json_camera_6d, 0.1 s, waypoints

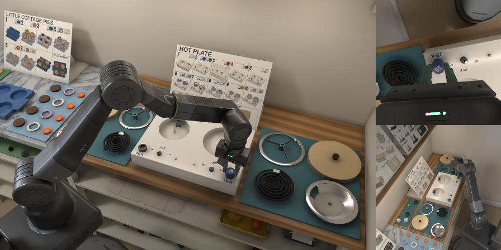R 151 162 1138, 1 71 71, -89 -32 33, 31. Base. Camera 1019, -1 -71 -71
{"arm": {"position": [0.151, 0.162, 1.138], "rotation": [-0.456, 0.631, -0.628, -0.890, -0.316, 0.329], "gripper": 0.031}, "base": [0.000, 0.000, 0.000]}

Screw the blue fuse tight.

{"arm": {"position": [0.151, 0.162, 1.138], "rotation": [-0.463, 0.628, -0.626, -0.886, -0.322, 0.333], "gripper": 0.046}, "base": [0.000, 0.000, 0.000]}
